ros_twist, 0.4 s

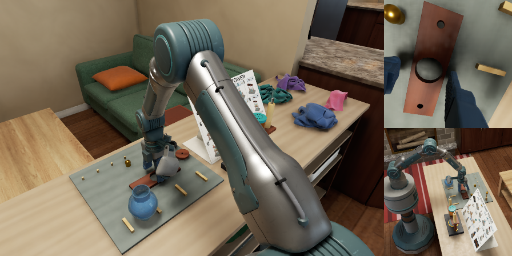R 608 13 43, -9 -2 -100, -97 -23 10, 74. Base. Camera -33 223 713, 73 -39 -56, -47 -88 0

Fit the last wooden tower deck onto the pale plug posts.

twist: {linear: {x: 0.002, y: -0.003, z: -0.001}, angular: {x: 0.00, y: 0.00, z: 0.00}}
gripper: {position: 0.074}
cmd_vel: {linear: {x: 0.000, y: 0.000}, angular: {z: 0.000}}
